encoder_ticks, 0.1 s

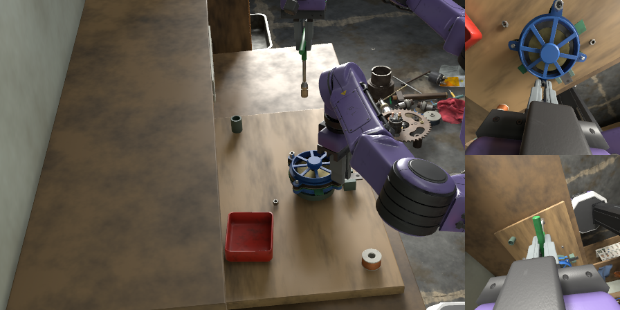R joints 107 67 103 102 -8 -158 -153, 452 -339 215, 0 0 -100, -99 17 0, 11. L joints 111 17 82 104 -39 -101 73, 400 -25 89, 0 0 -100, -67 -74 1, 9. Torso joints 606. Base. Camera 538 1027 982, 6 -78 -62, -100 -1 -7
3267,2810,3218,3203,1956,256,303,11,3313,2246,2983,3228,1605,895,2881,9,606,0,0,2048

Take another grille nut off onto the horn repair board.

3269,2810,3217,3203,1957,255,305,0,3328,2245,2974,3226,1614,905,2917,0,607,0,0,2048
